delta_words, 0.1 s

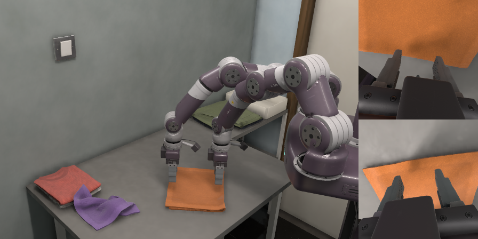R -4 818 1227, 1 100 0, 6 0 100, 58. L 171 819 1218, 0 100 0, 6 0 100, 58. Base. Camera 1667, 1 43 90, 100 -2 0

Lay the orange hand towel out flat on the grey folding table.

R down 30 near 2 cw 1 close 3 L down 30 near 5 tipaway 0 B500500500
